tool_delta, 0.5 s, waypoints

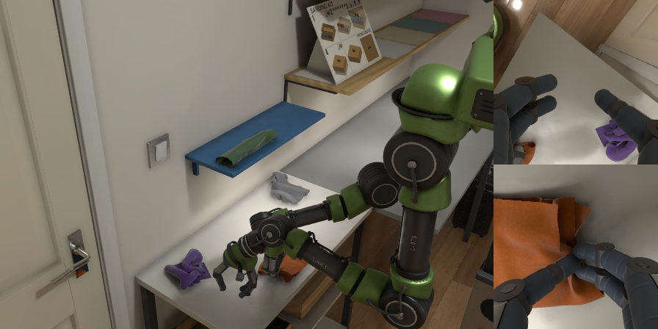R 103 1074 1187, 2 100 3, -56 3 -83, 0, tips 0 -5 142, 12 7 144, -12 6 144. L -26 961 991, -17 99 2, -98 -17 9, 36, tips 0 27 145, 12 -26 147, -12 -26 146. Camera 1093, 1 50 87, 100 -1 0

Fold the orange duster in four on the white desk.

R502481463500500500501t500500501i500499501m500499501 L501500500500500500499t500500500i500499500m500499500
